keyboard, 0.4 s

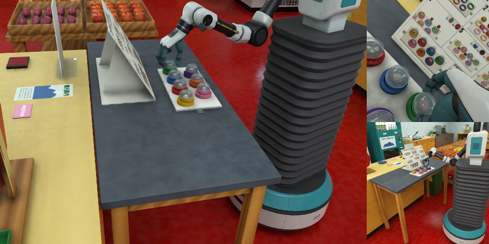R -23 591 1346, 0 100 -1, -88 -1 -47, 42, tips 16 17 125, 25 73 125, 6 75 125, -11 43 56, -22 42 51. Base. Camera 1463, 3 55 84, 100 -5 0

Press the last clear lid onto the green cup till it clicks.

> f4 x13 thumb -2 -30 10 index 2 15 4 middle 0 15 5
